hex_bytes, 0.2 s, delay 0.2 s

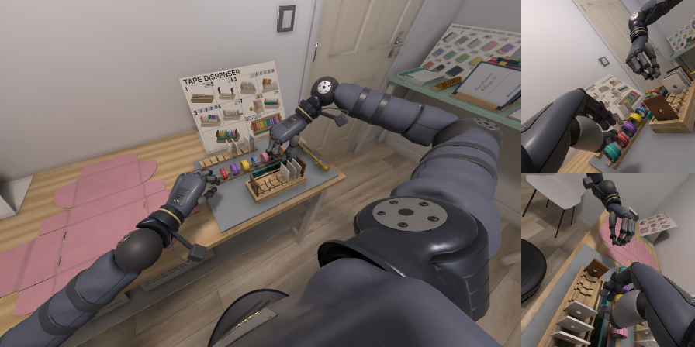R 63 385 407, -10 99 -5, -90 -11 -41, 11, tips 15 34 124, 24 60 125, 6 60 125, -10 40 62, -21 39 56. L -132 395 300, 26 70 66, -24 71 -66, 5, tips 15 -36 125, 21 -57 125, 4 -57 126, -13 -58 122, -28 -59 109. Base. Head -34 49. Camera 515, 0 75 66, 100 0 0

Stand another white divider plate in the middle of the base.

6199138487F980E7DBE1A80080080080080080080080080080080180D7FC7F9812800800800800800800F29800800800800800800800800800800800800800800800800800800800800
